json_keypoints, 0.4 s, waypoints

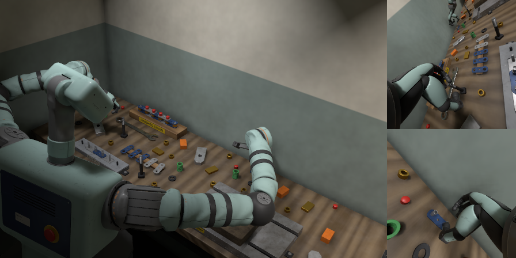R 653 -366 39, 0 0 -100, 99 -11 0, 22, tips 14 16 91, 14 63 92, 5 37 62. L 544 234 128, 0 0 -100, -57 82 0, 16, tips 14 -20 91, 15 -59 92, 5 -37 62. Base. Camera -497 -643 942, 75 37 -55, 46 -89 4
{"right": {"points": [652.6, -366.2, 159.1, 632.1, -363.5, 39.1, 673.4, -368.3, 39.1], "thumb": [13.9, 15.7, 90.9], "index": [14.0, 63.2, 92.0], "middle": [5.3, 36.7, 62.4]}, "left": {"points": [544.3, 234.2, 248.1, 533.8, 248.2, 128.1, 554.1, 219.0, 128.2], "thumb": [14.1, -19.5, 90.8], "index": [14.5, -58.8, 91.5], "middle": [5.3, -36.7, 62.0]}, "base": [0.0, 0.0, 0.000]}

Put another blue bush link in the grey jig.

{"right": {"points": [651.4, -360.3, 116.7, 632.4, -357.9, -3.3, 670.6, -362.3, -3.2], "thumb": [13.9, 17.8, 90.8], "index": [14.0, 61.1, 92.2], "middle": [5.2, 36.7, 63.0]}, "left": {"thumb": [14.2, -19.5, 90.8], "index": [14.5, -58.9, 91.5], "middle": [5.3, -36.7, 61.7]}, "base": [-0.1, 0.0, 0.000]}
